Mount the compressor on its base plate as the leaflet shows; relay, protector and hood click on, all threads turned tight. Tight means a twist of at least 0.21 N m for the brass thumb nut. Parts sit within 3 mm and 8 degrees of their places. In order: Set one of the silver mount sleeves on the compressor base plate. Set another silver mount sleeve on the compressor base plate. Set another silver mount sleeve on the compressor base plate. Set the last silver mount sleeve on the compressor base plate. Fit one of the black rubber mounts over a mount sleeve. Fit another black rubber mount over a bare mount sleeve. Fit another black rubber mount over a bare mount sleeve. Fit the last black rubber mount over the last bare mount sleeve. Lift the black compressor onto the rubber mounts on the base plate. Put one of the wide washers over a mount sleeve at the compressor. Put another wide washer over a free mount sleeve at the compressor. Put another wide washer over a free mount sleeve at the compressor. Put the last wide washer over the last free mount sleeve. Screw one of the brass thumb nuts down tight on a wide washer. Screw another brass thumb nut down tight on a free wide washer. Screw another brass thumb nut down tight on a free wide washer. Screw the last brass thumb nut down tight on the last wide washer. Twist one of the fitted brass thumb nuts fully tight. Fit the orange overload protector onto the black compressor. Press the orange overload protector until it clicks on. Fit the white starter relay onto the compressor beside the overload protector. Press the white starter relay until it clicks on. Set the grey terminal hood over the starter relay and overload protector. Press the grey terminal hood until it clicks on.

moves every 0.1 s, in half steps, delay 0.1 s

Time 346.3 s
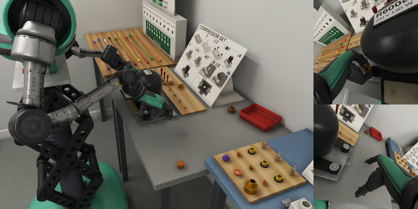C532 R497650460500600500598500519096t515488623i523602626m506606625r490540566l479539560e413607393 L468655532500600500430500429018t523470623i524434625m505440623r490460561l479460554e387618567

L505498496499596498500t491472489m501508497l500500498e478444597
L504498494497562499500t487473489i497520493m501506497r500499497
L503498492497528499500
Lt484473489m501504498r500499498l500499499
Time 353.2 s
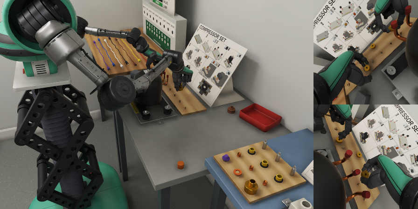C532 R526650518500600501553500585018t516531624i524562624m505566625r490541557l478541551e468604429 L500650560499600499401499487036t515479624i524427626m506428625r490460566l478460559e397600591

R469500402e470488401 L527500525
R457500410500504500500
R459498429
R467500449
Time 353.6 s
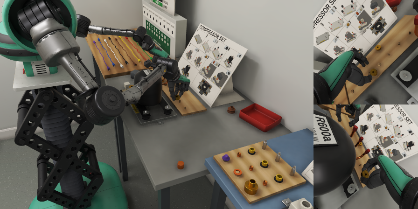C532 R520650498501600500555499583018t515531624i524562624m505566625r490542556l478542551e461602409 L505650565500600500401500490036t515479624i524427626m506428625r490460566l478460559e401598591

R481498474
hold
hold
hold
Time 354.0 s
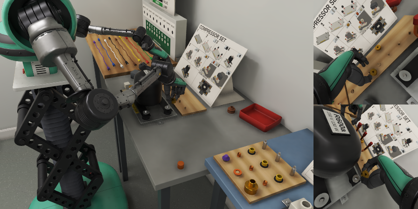C532 R516650493500600500556500583018t515531624i524562624m505566625r490542556l478542551e458600401 L505650565501600500401501490036t515479624i524427626m506428625r490460566l478460559e400599591

R500500500
hold
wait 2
R485500496
R472502493
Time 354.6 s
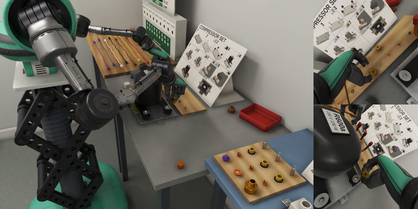C532 R516650493500600500556500583018t515531624i524562624m505566625r490542556l478542551e458600401 L505650565500600500401500490036t515479624i524427626m506428625r490460566l478460559e400599591

R469506491t501529488m500483493r499501500
R474508492
R487510495
R500508500
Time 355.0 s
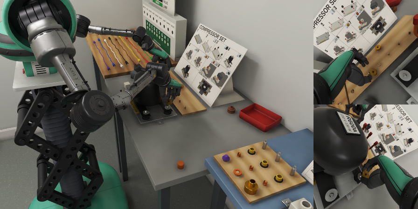C532 R511651491500600500555500583018t515531624i524562624m505566625r490543556l478542551e455600398 L505650565501600500401501490036t515479624i524427626m506428625r490460566l478460559e400599591

R505508502
R505508502
R500506500
R499504498
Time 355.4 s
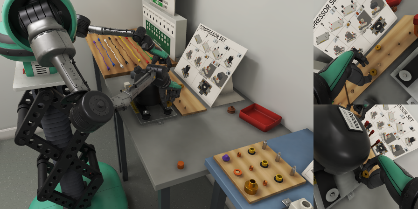C532 R511653492500600500556500583018t515530624i524562624m505566625r490543556l478542551e455600399 L505650565500600500401500490036t515479624i524427626m506428625r490460566l478460559e400599591

hold
hold
hold
R500502500498534501500
R502502499500564500500t501523492i498490497m500487495
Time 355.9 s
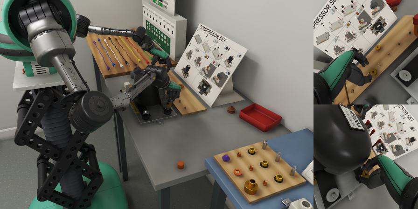C532 R511653492500600500555500583018t515530624i524562624m506566625r490543556l478542551e455600398 L505650565501600500401501490036t515479624i524427626m506428625r490460566l478460559e400599591

R501500497500558500500t500508498i499497499m500495499
R501500497500530500500t500499500i500501500m500501500
R503500496498512501500t500499500i500501500
R506500495500500500500t500498500i500501500m500501500
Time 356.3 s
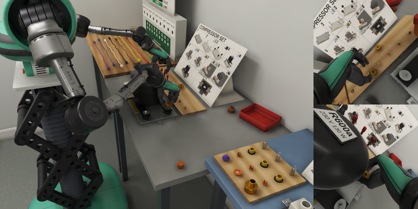C532 R511653492500600500580500560021t514529624i524563625m506567625r490543556l478542551e450606402 L505650565501600500401501490036t515479624i524427626m506428625r490460566l478460559e400599591

R505500497500480500500t500498500i500502500m500501500
R504500498500462500500t500497500i500503500m500503500
R504500505500470500500t500497499i500502499m500502499
R505502511m500500499
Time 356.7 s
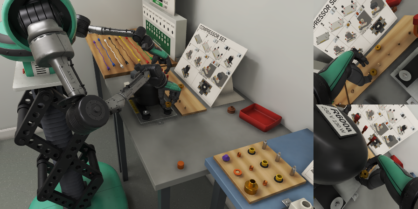C532 R512654491500600500572500569026t515526624i524566625m506569625r490543556l478542551e452604401 L505650565501600500401501490036t515479624i524427626m506428625r490460566l478460559e400599591

R500502527m500498500
R494500538t500502500
R505498542t501504500
R524498537500498500500t501507500
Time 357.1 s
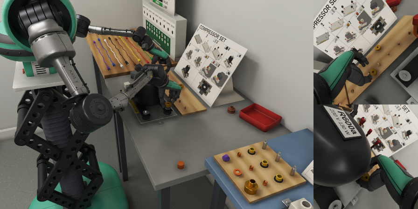C532 R511654495500600500569500573034t514519624i524567624m506569625r490543556l478542551e453605404 L505650564501600500401501490036t515479624i524427626m506428625r490460566l478460559e401599591

R540498519t500509499
R546500498t498509499
R537500476
R522500458t495502500
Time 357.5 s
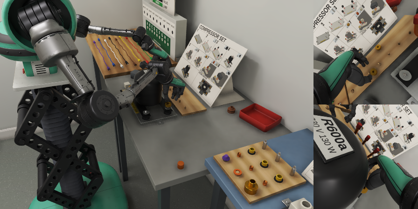C532 R517654500499600500568501573026t519527624i524567624m506569625r490543556l478542551e457606410 L505650565501600500401501490036t515479624i524427626m506428625r490460566l478460559e400599591

R498500454t495498500
R477502460t495495501
R459502480t498492501
R454502502t500489502
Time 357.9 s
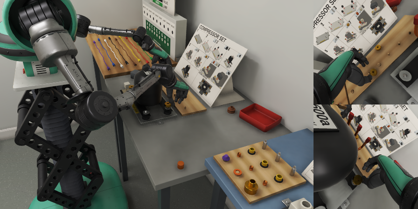C532 R519654493500600500568500573019t512534622i524567624m506569625r490543556l478542551e456603404 L505650565500600500401500490036t515479624i524427626m506428625r490460566l478460559e401599591

R461500525t504490501
R475500541t508495501
R499498545t509501500
R522500541t508506500
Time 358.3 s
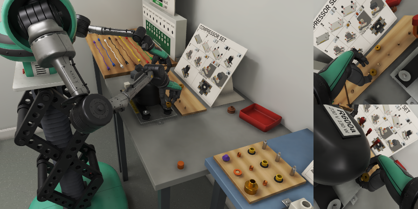C532 R512654495500600500568500573036t510517624i524567624m506569625r490543556l478542551e453605404 L505650564501600500401501490036t515479624i524427626m506428625r490460566l478460559e401599591

R539500521t504509499
R546500498t501509499
R536498474t498506499
R520500459t495503500
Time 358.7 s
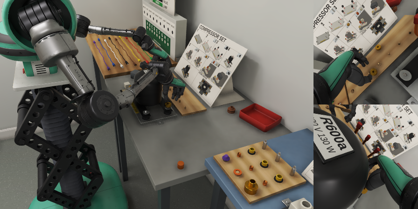C532 R517654500499600500568501573028t521524623i524567624m506569625r490543556l478542551e457606410 L505650565501600500401501490036t515479624i524427626m506428625r490460566l478460559e400599591

R498502454t493499500
R477502460t493495501
R458504478t495492502
R451504499t499490502
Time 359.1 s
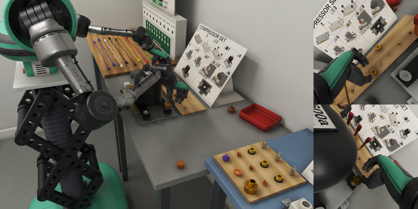C532 R519654493500600500568500573018t513535621i524567624m506569625r490543556l478542551e456603404 L505650565500600500401500490036t515479624i524427626m506428625r490460566l478460559e401599591

R458502524t503490502
R473500542t508494501
R498498547t510500501
R522498541t508506500
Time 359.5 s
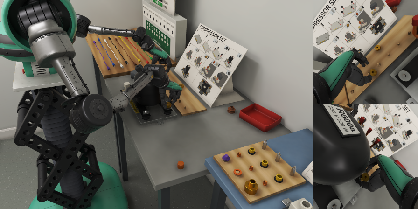C532 R512655495500600500568501573036t509517624i524567624m506569625r490543556l478542551e453605404 L505650564501600500401501490036t515479624i524427626m506428625r490460566l478460559e401599591

R538500519t505510499
R545500496t501510499
R534500475t498507499
R520500459t495504499
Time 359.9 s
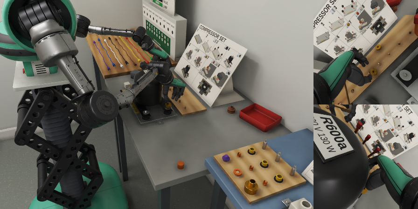C532 R518655500499600500568501573028t522525623i524567624m506569625r490543556l478542551e457606410 L505650565501600500401501490036t515479624i524427626m506428625r490460566l478460559e400599591

R498502454t493501499
R477502460t493496500
R459504480t495493501
R452504501t499490502
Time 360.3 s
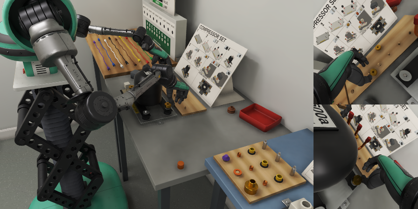C532 R519654493500600500568500573017t514536620i524567624m506569625r490543556l478542551e455604404 L505650565500600500401500490036t515479624i524427626m506428625r490460566l478460559e401599591

R458502523t503489503
R469502542501500502500t509492503
R495500549t512499502
R521498543t511507500
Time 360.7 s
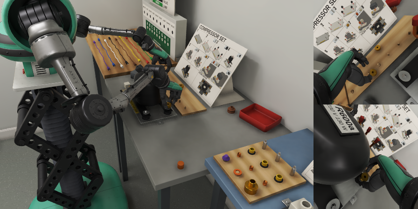C532 R512655495500600500568501573035t508517623i524567624m506569625r490543556l478542551e453605404 L505650564500600500401500490036t515479624i524427626m506428625r490460566l478460559e401599591

R539500521t506510499
R543500497t501509499
R534500475t497505500
R519500460t494502500
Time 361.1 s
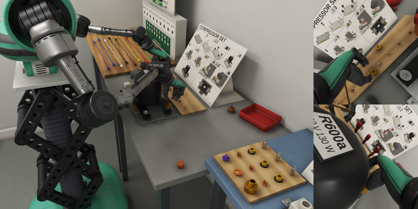C532 R518655500500600500568500573027t521526623i524567624m506569625r490543556l478542551e457606410 L505650565501600500401500490036t515479624i524427626m506428625r490460566l478460559e400599591

R494502456t494498500
R475502461t494495501
R459504480t496491501
R452504501t499489502
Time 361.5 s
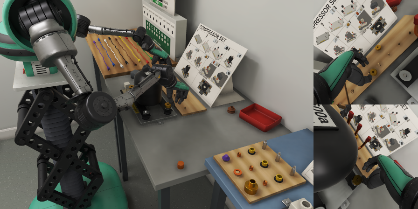C532 R519654493500600500568500573019t513534622i524567624m506569625r490543556l478542551e455604404 L505650565500600500401500490036t515479624i524427626m506428625r490460566l478460559e401599591

R458502524t503490502
R472500542t507495501
R496498546t509501500
R522498541t508507500
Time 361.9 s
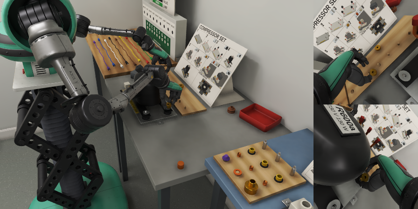C532 R511655496500600500568501573037t511516624i524567624m506569625r490543556l478542551e453606406 L505650564501600500401501490036t515479624i524427626m506428625r490460566l478460559e400599591

R539498521t505510499
R544500499t501511499
R534500475t497509499
R519502460t496505499
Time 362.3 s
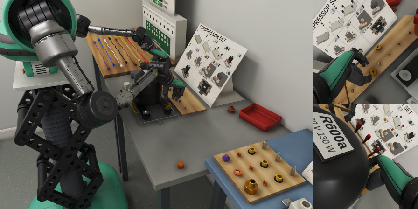C532 R518655500500600500568500573028t521525623i524567624m506569625r490543556l478542551e456606410 L505650565501600500401501490036t515479624i524427626m506428625r490460566l478460559e400599591

R496502455t494501499e494482459
R477502460t494497500
R459502480t496493501
R453502498t499489503
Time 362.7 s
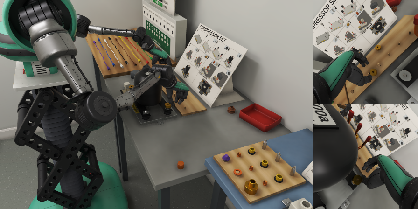C532 R519655493500600500568500573016t514537620i524567624m506569625r490543556l478542551e456603404 L505650565500600500401500490036t515479624i524427626m506428625r490460566l478460559e401599591

R462504505t502487503
R474504506t508484504
Rt512481505
Rt515479506
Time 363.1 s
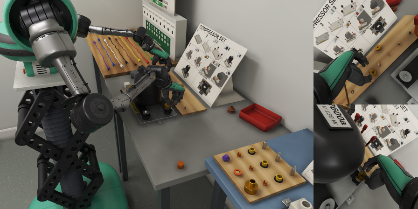C532 R515654492501600500568499573015t505538619i524567624m506569625r490543556l478542551e454603402 L506650565500600500401500490036t515479624i524427626m506428625r490460566l478460559e401599591

R481506502t518480505
R483502502t520481505
R487494500t519485503
R492488502t513491501
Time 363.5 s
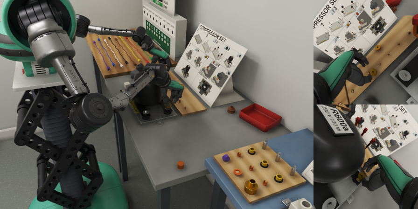C532 R513652492501600500568500573030t514523623i524567624m506569625r490543556l478542551e454603402 L505650564501600500401501490036t515479624i524427626m506428625r490460566l478460559e400599591

R500476500t496504500i500501501m500501500r500498503l501498503
R500484500t490508500r501497504l500499503
R497492499t490508500i499502501r500498506l501498505
R494500496l500499503
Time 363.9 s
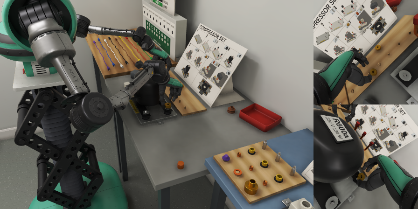C532 R513650492500600500568500573035t520519624i524568625m506569625r490541559l478541553e454602401 L505650565500600500401500490036t515479624i524427626m506428625r490460566l478460559e400599591

R494504492l501498503
R497514493r500500502l501499503
R498524496r500500502
R499526498r500500502
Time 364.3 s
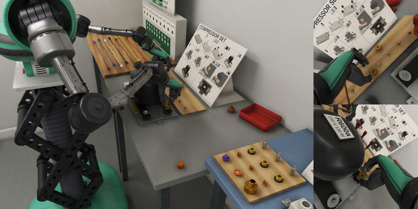C532 R512651491500600500568500573031t515523624i523569625m506569625r490540563l479539557e453602400 L505650565501600500401501490036t515479624i524427626m506428625r490460566l478460559e400599591

R498518501r500500502l500500502
R503510505
R506506513
R501502526
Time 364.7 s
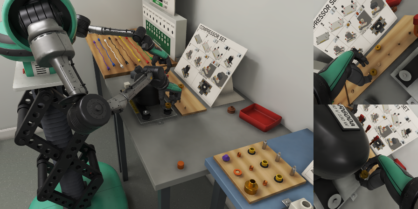C532 R512655491500600500568500573031t515523624i523569625m506569625r490540566l479539559e452603400 L505650565501600500401500490036t515479624i524427626m506428625r490460566l478460559e400599591

R496500537
R504498545t502505500
R523498542t501506499
R543500524t499507499
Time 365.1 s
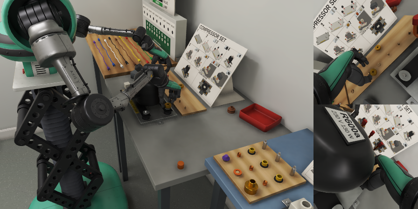C532 R512655498500600500568500573035t516519625i523569625m506569625r490540566l479539560e454606406 L505650564501600500401501490036t515479624i524427626m506428625r490460566l478460559e400599591

R552500502t499505499
R540500472t499501500
R518498454t499499500
R488500452
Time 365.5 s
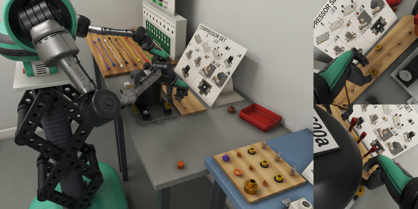C532 R521655499500600500568500573028t516526624i523569625m506569625r490540566l479539560e458606411 L505650565500600500401500490036t515479624i524427626m506428625r490460566l478460559e400599591

R468500465t500497500
R455502484t501495501
R453500500t503493502
R461498503t506493502
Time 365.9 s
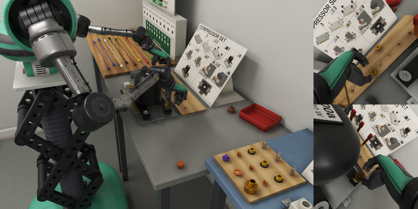C532 R517655491500600500568500573026t510528623i523569625m506569625r490540566l479539560e454604403 L505650565500600500401500490036t515479624i524427626m506428625r490460566l478460559e401599591

R477494498500494500500t508498501
R491498495498462501500t503501500
R496500497500426500500t500502500
R504500498501406502500
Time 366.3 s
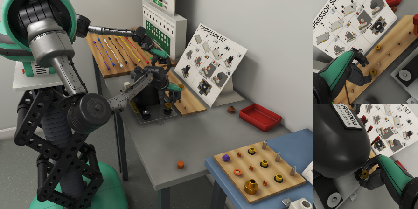C532 R511655492500600499560501580033t517521625i523569625m506569625r490540566l479539560e454602400 L505650565501600500401501490036t515479624i524427626m506428625r490460566l478460559e400599591

R504498498503408501500t499504499i500498500m501498500
R501496502503434501500t499506499i500496500m501496500
R499498503502466499500t499506500i500496500m500496500
Ri500495500m500496500
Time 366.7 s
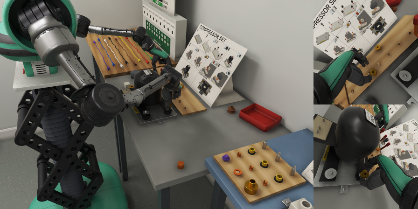C532 R512655491500600500506500600027t515525624i523568625m507568625r490540566l479539560e463596401 L505650565500600500401500490036t515479624i524427626m506428625r490460566l478460559e400599591

Rt500498500i500495500m500501500
Rt500507498i500498499m500498499
R500500500499506503500t502520494i499493497m500492497r500500498l500501498
R499500498498540501500t503526492i498490497m499489496r500500497l501500497
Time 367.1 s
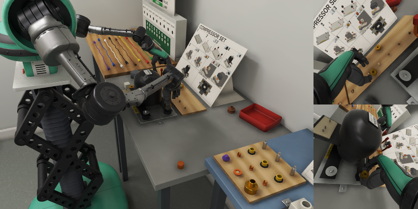C532 R512655491500600500501500600024t515526624i524565625m506566625r490540566l479539560e463596402 L505650565500600500401500490036t515479624i524427626m506428625r490460566l478460559e400599591

R500498500500576500500i498489497l501500497e466510474
R498498501500594500500t504525492i498488497m499489496r500500497l501501497
R500498500500600500500t507527490i498487496m500487495r500500497l501500497
R503498501499602498500t510530488i498486495m500485494l500500498
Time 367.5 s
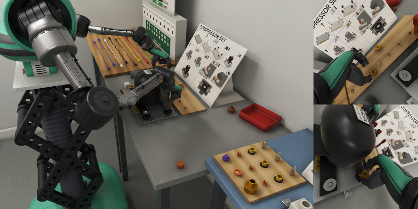C532 R511655491499600500543501590020t510529624i524564625m506565625r490540563l479539556e458598398 L505650565501600500401501490036t515479624i524427626m506428625r490460566l478460559e400599591

R504498498501596497500t512532487i498485495m499483493r500501497l500500498
R505496496499562498500i497487495m499482492l500500498
R506496495499526498500r500501497l500501498
hold
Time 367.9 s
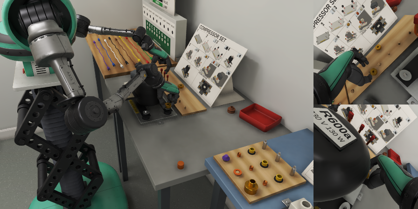C532 R511655492499600501586500550018t512530624i524561625m507567626r490541559l479540553e449607404 L505650565501600500401501490036t515479624i524427626m506428625r490460566l478460559e400599591

hold
R505498493497496499500t508524492i498492497m498485494r500501499l500501499
R505498493497492499500t503508498i499497499m499495498r500501500l501500500
R505498493498492501500t500499500i500501500m500501500r500500501l500499501
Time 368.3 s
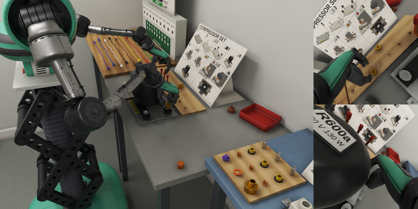C532 R511655492500600501587500549019t512530624i524561625m508567626r490541557l478541552e449608404 L505650565501600500401501490036t515479624i524427626m506428625r490460566l478460559e400599591

R505498493500492500500t500499500i500501500l500499501
R505500496500464500500t500498500i500501500m500501500
R503502496498430501500t499498500i500501500m500502500
R501500497498412501500t500496500i500504500m500504500r500499501l500500501
